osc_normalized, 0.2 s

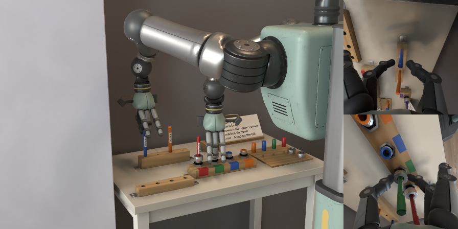R 479 88 72, -3 1 -100, -92 40 3, 26, tips 0 -23 145, 23 87 141, 0 21 146, -23 89 140. L 629 293 138, -5 1 -100, 100 0 -5, 25, tips 0 22 145, 23 -102 129, 0 -20 146, -23 -102 129. Base. Camera -890 857 647, 88 -39 -27, -41 -91 -2

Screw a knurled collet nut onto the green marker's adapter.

[0.000, 0.000, 0.000, 0.000, 0.000, 0.000, 0.82, 0.000, 0.000, 0.000, 0.000, 0.000, 0.000, 0.000, 0.000, 0.000, 0.000, 0.000, 0.000, 0.004, -0.006, -0.002, 0.000, 0.000, 0.000, 0.61, 0.000, 0.000, 0.000, 0.000, 0.000, 0.000, 0.000, 0.000, 0.000, 0.000, 0.000, 0.000, 0.000, 0.000, 0.000]
